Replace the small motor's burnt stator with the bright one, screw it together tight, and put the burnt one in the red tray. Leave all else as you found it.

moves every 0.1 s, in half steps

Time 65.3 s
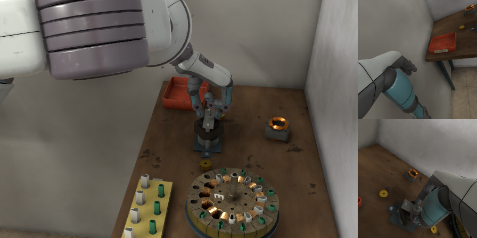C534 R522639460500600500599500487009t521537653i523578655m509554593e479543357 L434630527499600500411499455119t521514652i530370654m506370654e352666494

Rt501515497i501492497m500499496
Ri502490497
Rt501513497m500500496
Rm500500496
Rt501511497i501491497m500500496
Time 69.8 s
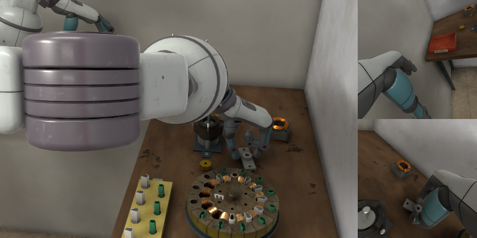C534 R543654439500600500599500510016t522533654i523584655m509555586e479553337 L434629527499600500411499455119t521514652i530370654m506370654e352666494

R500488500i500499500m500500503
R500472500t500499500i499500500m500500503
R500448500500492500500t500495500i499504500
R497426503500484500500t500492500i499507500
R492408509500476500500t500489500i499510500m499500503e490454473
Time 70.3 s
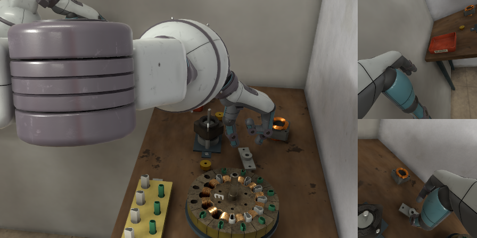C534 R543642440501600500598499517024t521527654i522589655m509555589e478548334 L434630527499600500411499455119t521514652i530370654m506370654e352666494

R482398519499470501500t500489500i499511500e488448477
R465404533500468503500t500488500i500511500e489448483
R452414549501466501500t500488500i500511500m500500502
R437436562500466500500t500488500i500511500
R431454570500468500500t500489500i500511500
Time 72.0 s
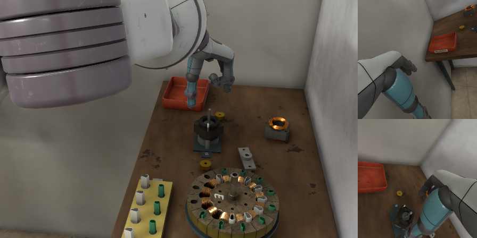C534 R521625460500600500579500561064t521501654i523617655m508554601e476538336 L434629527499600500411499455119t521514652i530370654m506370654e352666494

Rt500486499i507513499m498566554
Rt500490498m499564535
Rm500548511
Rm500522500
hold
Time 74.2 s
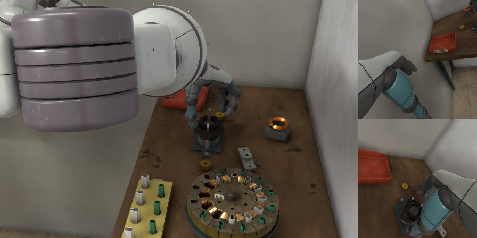C534 R521642460500600500580500561082t521509653i530611655m506611654e478547338 L434629527499600500411499455119t521514652i530370654m506370654e352666494

R499538501i500494500m500495500e503514508
R499530501i500495500m500496500
Rt501507500i500495500
R501504499t501500500i500499500
Rt500504500i500496500m500498500
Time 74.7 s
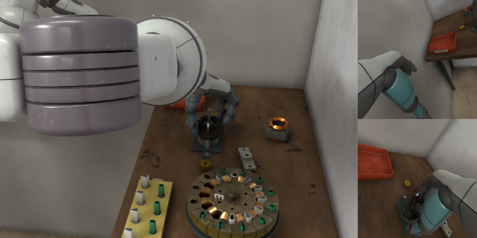C534 R521647460500600500579500561072t522513653i530605654m506605654e479549339 L434629527499600500411499455119t521514652i530370654m506370654e352666494

Rt499500500i500498500
Rt500504500i500495500m500495500
Rt500504500i500495500m500495500
Rt500504500i500495500m500495500
Rt500504500i500495500m499495500
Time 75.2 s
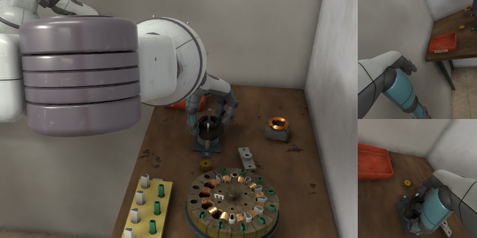C534 R521647460500600500580500561063t521517653i530599654m506600654e479549339 L434630527499600500411499455119t521514652i530370654m506370654e352666494

Rt500504500i500495500m499495500
Ri500495500m500495500
Rt500504500i500501500m501500500
Rt500505500i500497500m500499500
Rt501516498i500490499m500495499
Rt502526495i500482497m500491498
Rt502528494i500481497m500490498
Rt502530493i500480496m500488497
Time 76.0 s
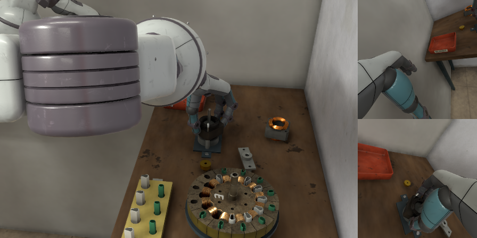C534 R521647460500600500579500561052t521522653i530594655m506595654e479549339 L434629527499600500411499455119t521514652i530370654m506370654e352666494

Ri499479496
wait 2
R500488500
R500474500
R500458500
R499450501
R499446501
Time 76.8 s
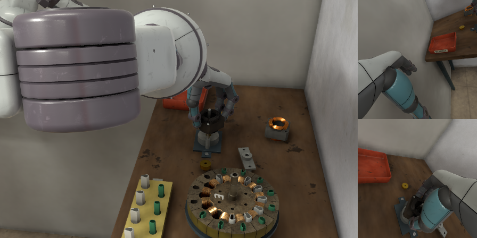C534 R521641460500600500580500561052t521522653i529594655m506595654e478546338 L434629527499600500411499455119t521514652i530370654m506370654e352666494

R499446501
R500448500e494468494
R499448504
R495440520
R486436543500498500500
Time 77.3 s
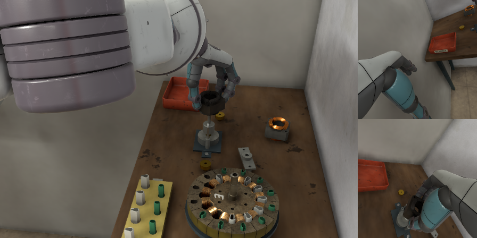C534 R521627462500600500580500561052t521522653i529594655m505595654e477539337 L434629527499600500411499455119t521514652i530370654m506370654e352666494

R478458574
R470488597e507488590
R466510609
R467512611
R467514608499498499500
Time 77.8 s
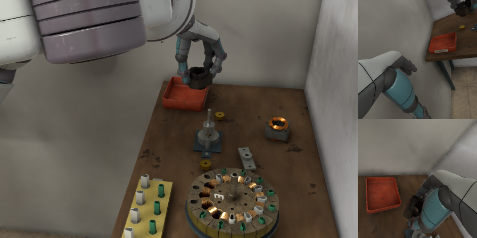C534 R514624485499600500579501561052t521522653i529594655m505595654e478537359 L434630527499600500411499455119t521514652i530370654m506370654e351666494

R466512606e494510603
R466518604e490512602
R467528599e488524598
R477550578501498499500e491538578
R485566552e494542555
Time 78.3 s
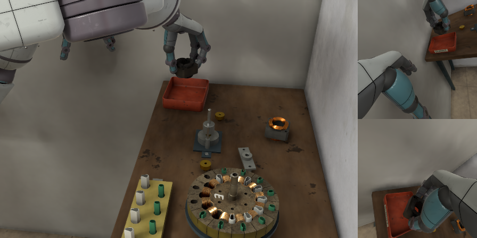C534 R505631511500600499578501562052t522522653i529594655m505595654e476543384 L434630527499600500411499455119t521514652i530370654m506370654e351666494

R493558524e498536531
R497540506e499520513
R501514499
hold
R499498499
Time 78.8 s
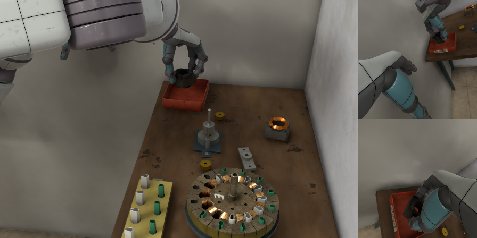C534 R505641514500600500578500563052t521522653i529594655m505595654e475548389 L434629527499600500411499455119t521514652i530370654m506370654e351666494

hold
R501500499
R507508499
R511518500
R510532498
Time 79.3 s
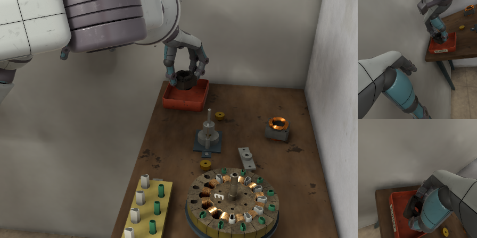C534 R506643514500600500578500563052t521522653i529594655m505595654e475550389 L434630527499600500411499455119t521514652i530370654m506370654e351666494

R506542500
R501540499
R500526500
R500516500
R499512499
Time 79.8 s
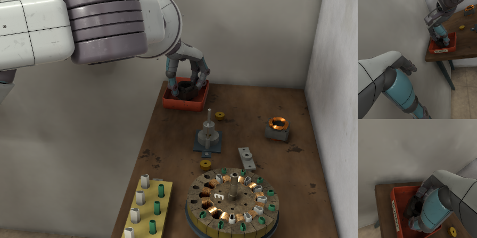C534 R507652514500600500578500563052t521522653i529594655m505595654e475555390 L434630527499600500411499455119t521514652i530370654m506370654e351666494

hold
R500500500
hold
hold
R500498500
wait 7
Rt502528494i500481496m500489498
R500500500t501514498i500491499m500495499
Rt500499500i500500501m501500500
Ri500501500m500501500
hold
Rt500501500i500501500m500501500
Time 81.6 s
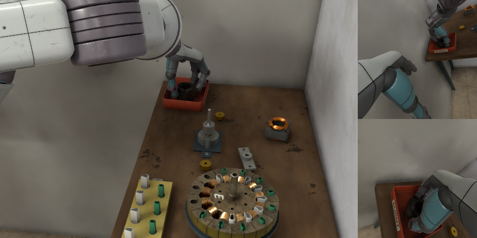C534 R507652514500600500578500563057t521519653i529596655m506596655e475556390 L434630527499600500411499455119t521514652i530370654m506370654e351666494

Rt500499500i500501500m500502500
Rt500495500i500505500m500506500
Rt500493500i500506500m500507500
Rt500495500m500504500
Rt500498500i500502500m500501500
R500494500t500501500
